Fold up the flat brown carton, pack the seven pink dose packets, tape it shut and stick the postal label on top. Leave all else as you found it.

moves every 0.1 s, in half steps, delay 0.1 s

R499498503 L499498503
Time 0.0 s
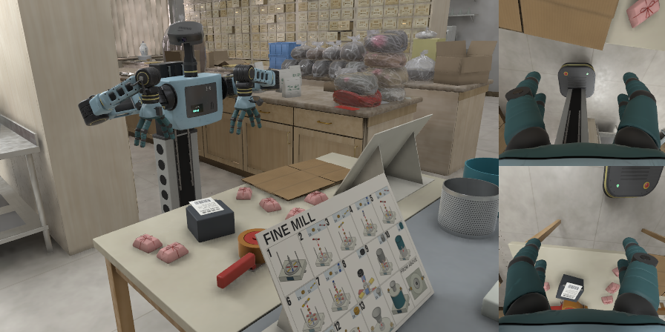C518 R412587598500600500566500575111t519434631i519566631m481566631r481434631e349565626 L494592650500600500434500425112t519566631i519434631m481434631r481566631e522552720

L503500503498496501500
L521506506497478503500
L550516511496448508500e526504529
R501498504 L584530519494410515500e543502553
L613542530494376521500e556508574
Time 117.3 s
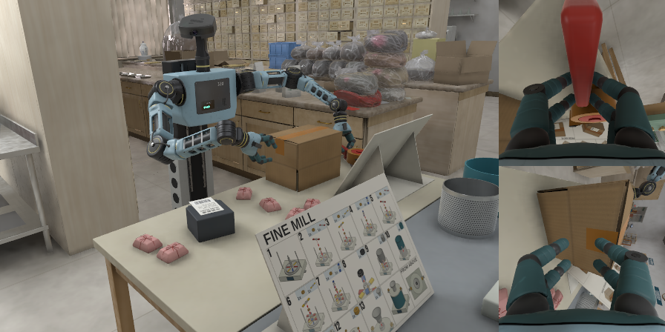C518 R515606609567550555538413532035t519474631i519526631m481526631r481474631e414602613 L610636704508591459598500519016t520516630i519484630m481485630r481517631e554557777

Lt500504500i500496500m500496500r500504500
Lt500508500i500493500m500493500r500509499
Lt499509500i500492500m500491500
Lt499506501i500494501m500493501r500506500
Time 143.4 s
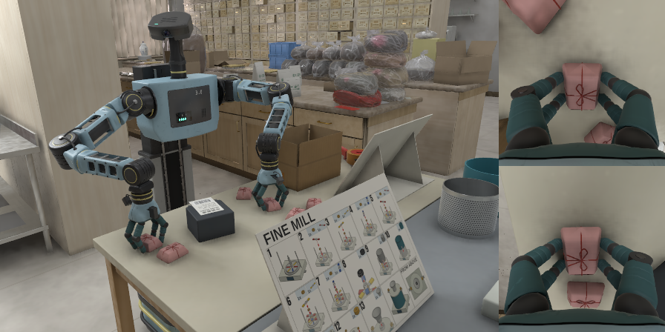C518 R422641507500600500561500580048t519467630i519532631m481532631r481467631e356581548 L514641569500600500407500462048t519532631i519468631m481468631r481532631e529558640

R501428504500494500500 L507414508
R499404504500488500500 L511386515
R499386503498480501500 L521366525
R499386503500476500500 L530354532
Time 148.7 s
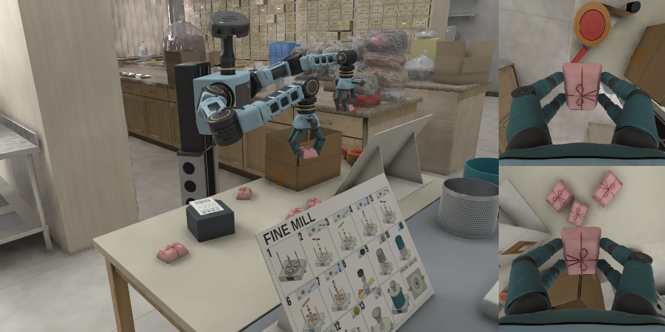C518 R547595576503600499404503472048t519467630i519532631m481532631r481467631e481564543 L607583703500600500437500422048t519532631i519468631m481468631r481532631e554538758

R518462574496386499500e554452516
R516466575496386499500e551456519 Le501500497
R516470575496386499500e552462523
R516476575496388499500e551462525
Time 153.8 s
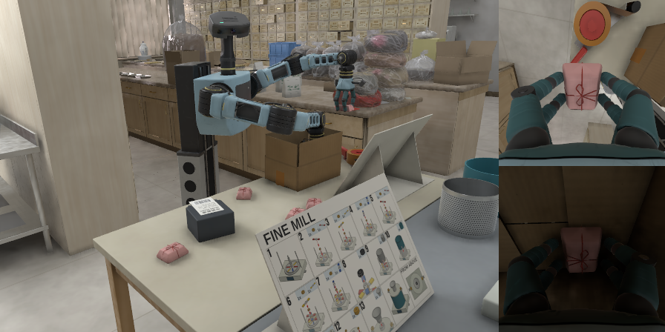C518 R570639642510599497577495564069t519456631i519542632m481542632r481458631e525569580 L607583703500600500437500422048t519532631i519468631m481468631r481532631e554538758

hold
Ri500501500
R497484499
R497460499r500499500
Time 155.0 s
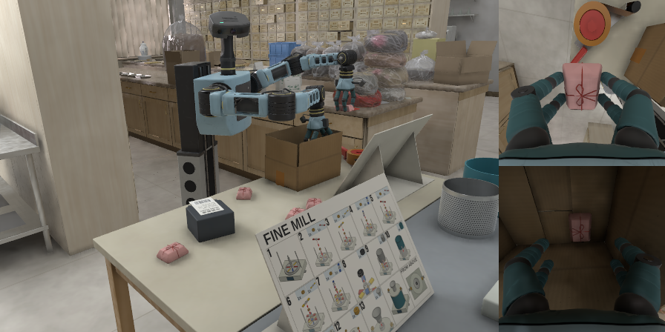C518 R569609642510599497577494564091t519446631i519554631m481554631r481446631e525555578 L607583703500600500437500422048t519532631i519468631m481468631r481532631e554538758

R483376474503530501500
R489408447504554501500 L497498497
R494442418507580502500 L493498492
R497472396509600501500 L484498484500502500500
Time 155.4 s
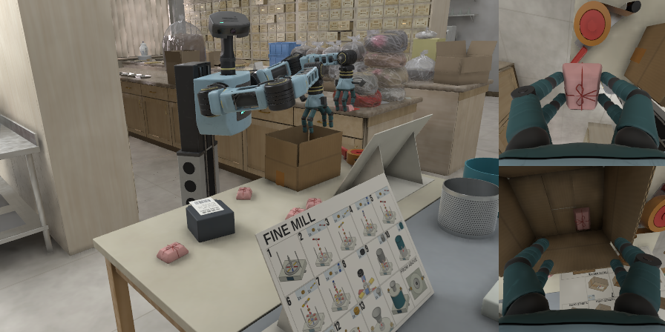C518 R567589639509600497585494553091t519446631i519554631m481554631r481446631e523546576 L607583703500600500437500422048t519532631i519468631m481468631r481532631e554538758

R498490380511614501500 L468498466502504499500
R500502372511622501500 L444498445503506501500
R499510370509626501500 L422498423504508501500
R500518367509628501500 L403500404505510503500
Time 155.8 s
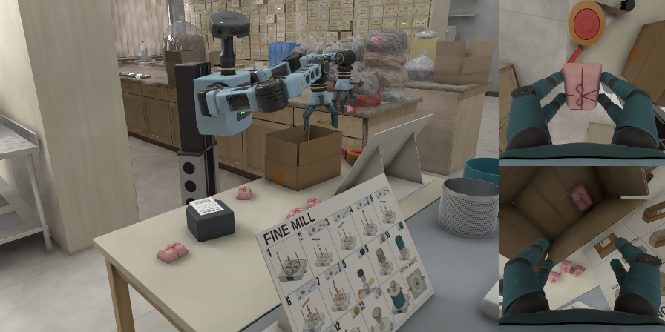C518 R567586621507600498600493497091t519446631i519554631m481554631r481446631e515546565 L603584699500600501436501423048t519532631i519468631m481468631r481532631e555538757

R501526369507628502500 L393500394507512502500e518476452
R501536369507628502500 L387502388505512503500e522472438
R501542369505626503500 L386502386505512503500e522470427
R501546369505626503500 L384502385505512503500e522472415
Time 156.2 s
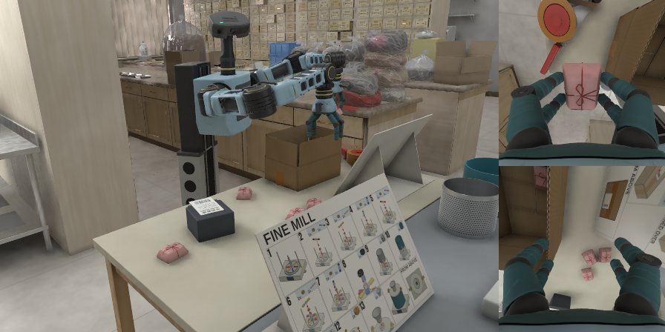C518 R567589600504600499573496432091t519446631i519554631m481554631r481446631e505549555 L588584683500600504432503427048t519532631i519468631m481468631r481532631e557535751

R502550371503626503500 L385502386505512503500e521472405
R500556374503626503500 L388502390505512503500e517474398
R500566378501620502500 L397502399505512503500
R500578384501614502500 L410500414503510503500
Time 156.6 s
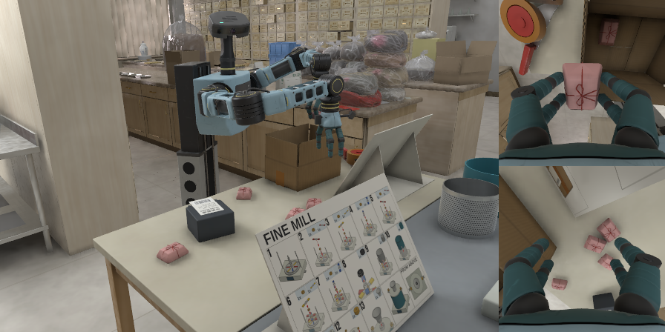C518 R567597579502600500511500401091t519446631i519554631m481554631r481446631e497552549 L570584665499600508427505432048t519532631i519468631m481468631r481532631e560530737

R500582397501602502500 L433500438
R502580415501586502500 L461500464501504502500
R501562441498560501500
R500538468498534501500
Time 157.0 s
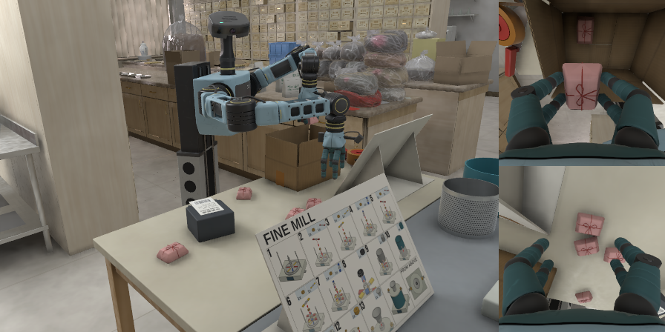C518 R567610562500600501454501411091t519446631i519554631m481554631r481446631e492557547 L558584653499599510424506436048t519532631i519468631m481468631r481532631e561528725

hold
hold
hold
hold
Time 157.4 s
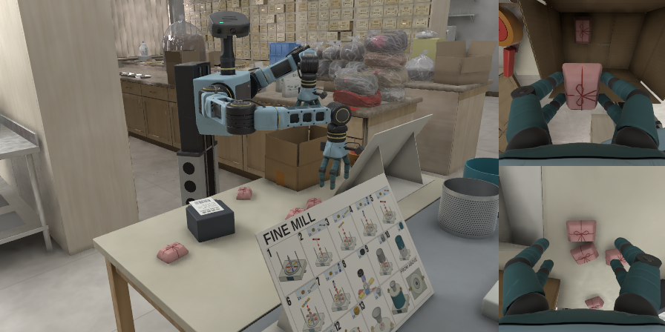C518 R567615557500600500441500419091t519446631i519554631m481554631r481446631e492559547 L557584653499599510424505436048t519532631i519468631m481468631r481532631e561528724

hold
hold
hold
L500500506
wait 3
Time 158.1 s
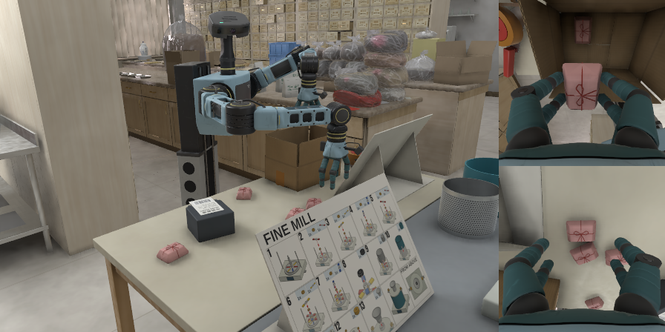C518 R567615557500600500441500419091t519446631i519554631m481554631r481446631e491559547 L557585653499599510424505436048t519532631i519468631m481468631r481532631e561528724

hold
R499534503 L496538508
R501570502e506518504 L496578512
R501598502500498500500e511526507 L495616516
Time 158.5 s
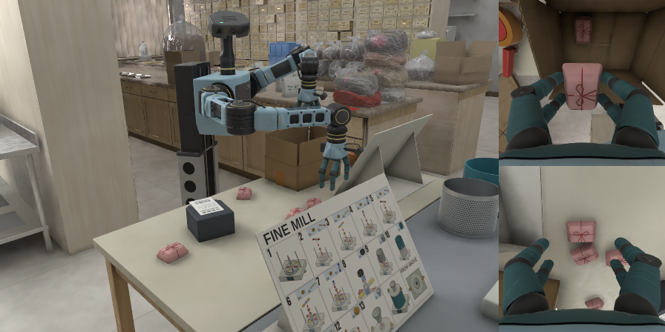C518 R567617557500600500441500419091t519446631i519554631m481554631r481446631e492559547 L557587653499599510424506436048t519532631i519468631m481468631r481532631e561528724

R500604500 L496634518
R498596501 L494644519
R498580501 L493646517e517558494
R497560503 L494642515498498501500
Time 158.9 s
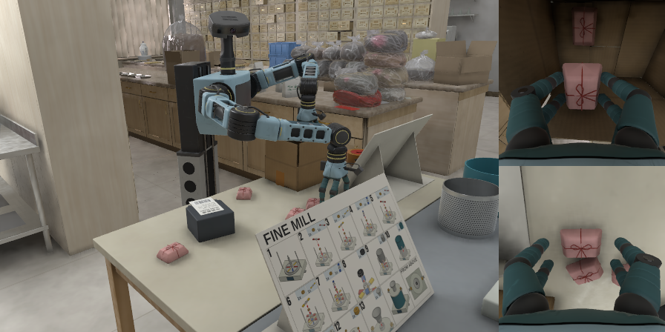C518 R568634557499600500442500419091t519446631i519554631m481554631r481446631e493563548 L557609656498599510424506436048t519532631i519468631m481468631r481532631e564536725

R497544503 L496634512
R499526503 L496618508
L497598505
L497572503
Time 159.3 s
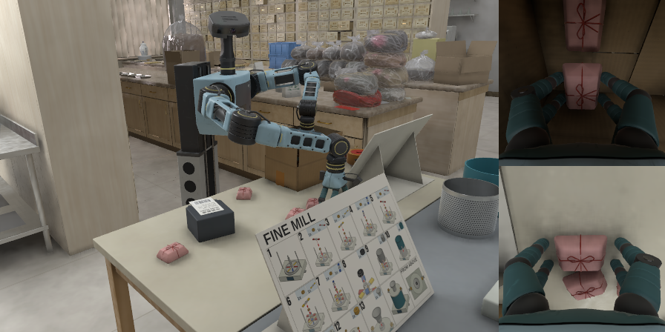C518 R568641557499600500442500419091t519446631i519554631m481554631r481446631e494567549 L557630657498599510424505435048t519532631i519468631m481468631r481532631e567546723

L499550503
L497528503
hold
L499504503
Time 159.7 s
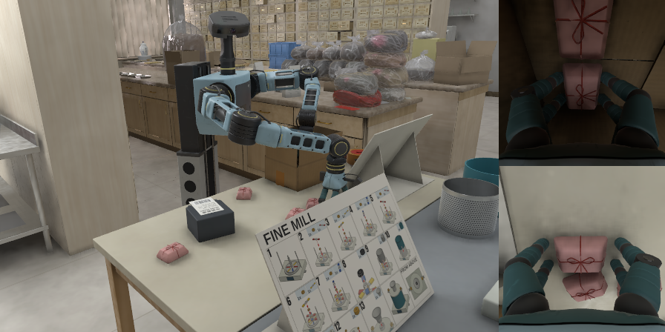C518 R568641557500600500442500419091t519446631i519554631m481554631r481446631e494567549 L556638657498599510424505435048t519532631i519468631m481468631r481532631e567551721

hold
hold
hold
Rt500505500i500496500m500495500r500505500 Lt500497500i500507499m500507499r500494499
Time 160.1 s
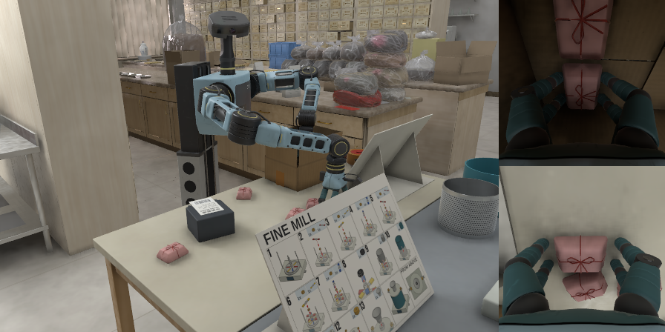C518 R568641557500600500442500419091t519446631i519554631m481554631r481446631e494567549 L556639657498600509424505435048t519532631i519468631m481468631r481532631e567551721

Lt500501500i500501500m500499500r500501500
Rr500505500 Lt500502500i500498500m500498500r500502500
Rt500505500i500496500m500495500r500505500 Lt500504500i500496500m500496500r500504500
Rt500505500i500496500m500495500r500505500 Lt500507500i500492500m500492500r500507500
Rt500505500i500496500m500495500r500505500 Lt500507500i500492500m500493500
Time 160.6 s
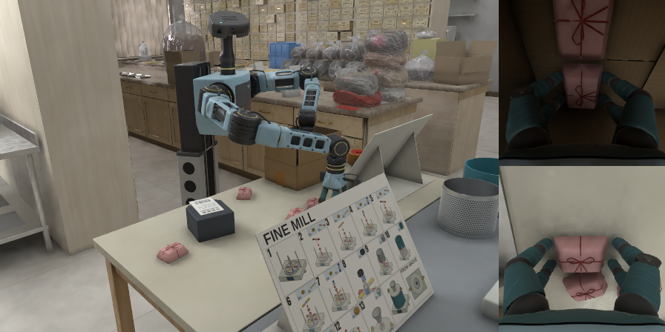C518 R568641557500600500442500419082t519451631i519550631m481549631r481451631e494567549 L556639657498600510424505435053t519535631i519466631m481466631r481534631e567551721

Rt500505500i500496500m500495500r500505500 Lt500504500i500495500
Rt500505500i500496500m500495500r500505500 Lm500498500r500502500
Rt500505500i500496500m500499500r500505500
Rt500499500i500501500r500501500
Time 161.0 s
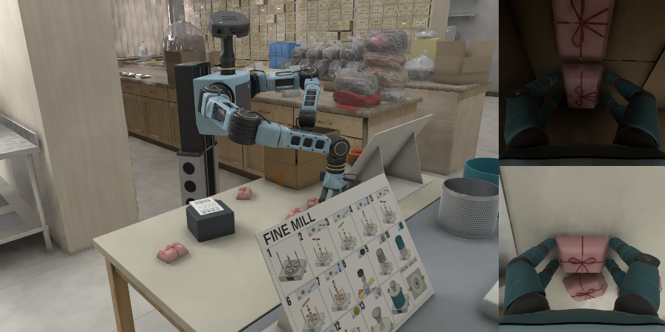C518 R568641557500600500442500419072t519457631i519546631m481545631r481456631e494567549 L556639657498600510424505435065t519541631i519459631m481460631r481540631e567551721

Rt500503500i500495500m500494500r500505500
Rt500506500i500489500m500487500r500510500
Rt500510499i500484499m500484499r500515499
hold
Ri500487499 L498486501
Ri500488500 L498460501
R499496503t500508500 L498434501
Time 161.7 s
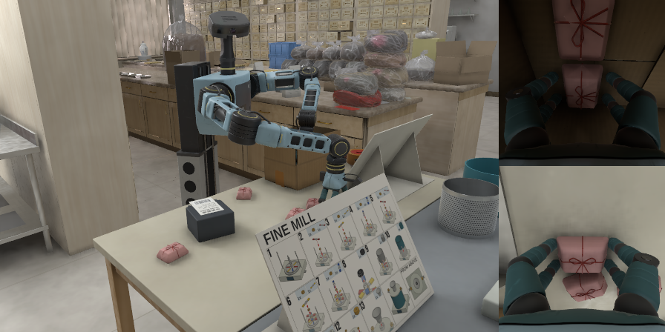C518 R568641557500600500442500419067t519459631i519543631m481542631r481458631e494567549 L556638657498600510424505435065t519541631i519459631m481460631r481540631e567551721

R499492503 L498414501
R497482503 L500398500e491450511
R497468503 L499384498e488440515
R496442508500494500500 L500370494
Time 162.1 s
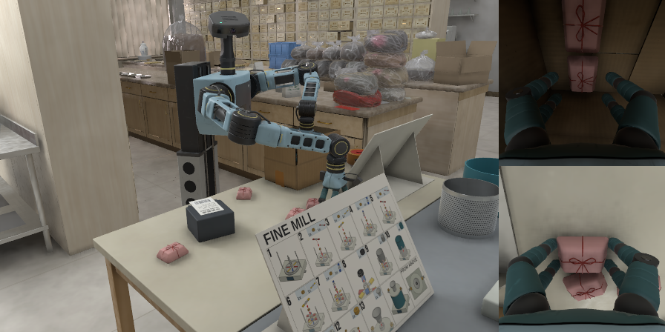C518 R568641557500600500442500419067t519459631i519543631m481542631r481459631e494567549 L556626657498600510424505435065t519541631i519459631m481460631r481540631e566545723

R496412512500486500500 L501358489
R492386526497472499500 L501352491
R488370540497454499500 L504354499
R482366561498432501500 L509370520500500500500
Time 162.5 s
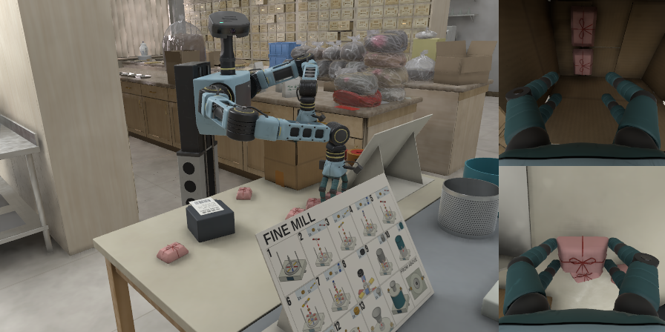C518 R567629558500600500447500415067t519459631i519543631m481542631r481459631e492563547 L557605655499600509424505435065t519541631i519459631m481460631r481540631e564535725

R477372577497412503500 L519398551497500499500
R471380592497396503500 L528432585494500500500
R468388601495384504500e515458508 L536462616491500499500e470506626
R468396607495376504500e521456512 L539482637491500499500
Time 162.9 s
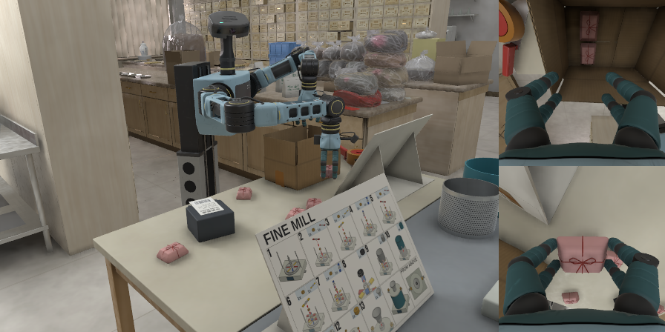C518 R564609569500600498487498401067t519459631i519543631m481542631r481459631e491556547 L559587661499600508424504435065t519541631i519459631m481460631r481540631e561530734

R466402608495374504500 L540492647491500499500
R465414611496372506500 L537498637493500498500
R464428609496372508500 L531500620493500498500
R466446608494372508500 L523502589
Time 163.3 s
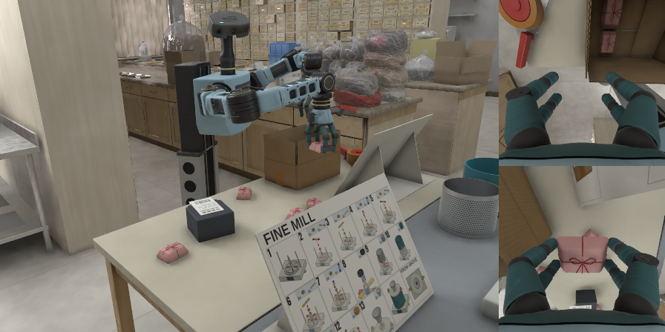C518 R559593586501600495552495415067t519459631i519543631m481542631r481459631e494550548 L566584682500600502424501435065t519541631i519459631m481460631r481540631e554534757

R466466608494372508500 L513502553
R466480608495370510500e547478535
R466490608497372509500e547468541
R465494604495374510500e549470545
